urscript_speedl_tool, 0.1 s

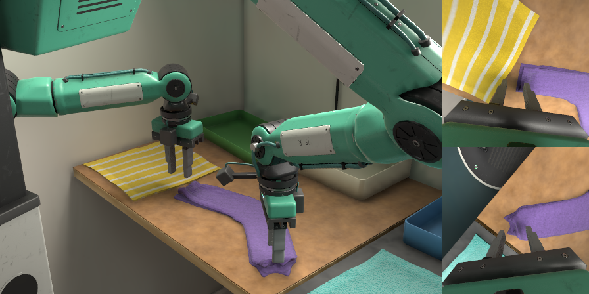R 87 591 877, 0 100 0, -7 0 100, 44. L -106 583 1187, 1 100 -1, 85 -1 -53, 34. Base. Camera 639, -1 41 91, 100 2 0

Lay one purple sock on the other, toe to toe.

speedl(in_tool([0.005, 0.005, -0.009, 0.00, 0.00, 0.00]), a=5) # right
rq_move(153) # right
speedl(in_tool([0.000, 0.000, 0.000, 0.00, 0.00, 0.00]), a=5) # left
rq_move(177) # left
set_base([0.000, 0.000, 0.00])
